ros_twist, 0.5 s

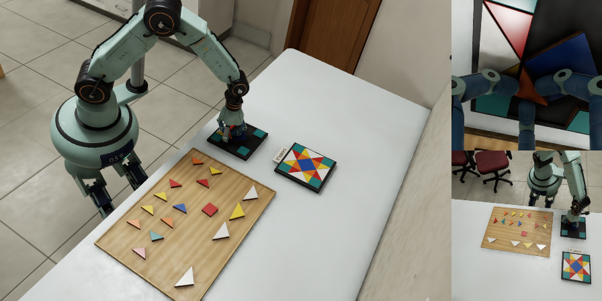R 296 335 22, -2 -3 -100, 100 -4 -2, 20, tips 0 -18 132, 15 9 132, -15 9 132. Base. Camera 987 -475 1036, -45 53 -72, 70 71 8

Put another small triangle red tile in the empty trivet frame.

twist: {linear: {x: 0.000, y: 0.000, z: 0.012}, angular: {x: 0.00, y: 0.00, z: 0.00}}
gripper: {position: 0.029}
thumb: {thumb_x: 0.000, thumb_y: -0.008, thumb_z: 0.000}
index: {index_x: 0.008, index_y: 0.004, index_z: 0.000}
middle: {middle_x: -0.006, middle_y: 0.004, middle_z: 0.000}
cmd_vel: {linear: {x: 0.000, y: 0.000}, angular: {z: 0.000}}
